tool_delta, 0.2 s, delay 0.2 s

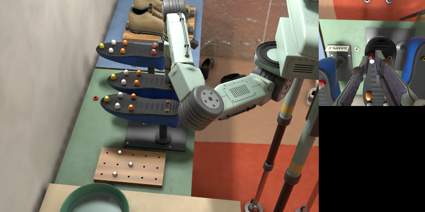R 44 909 1100, 0 100 0, -9 0 -100, 14. Base. Camera 1869, 0 70 71, 100 0 0

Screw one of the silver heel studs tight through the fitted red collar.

R500500500500500604486 B500500500
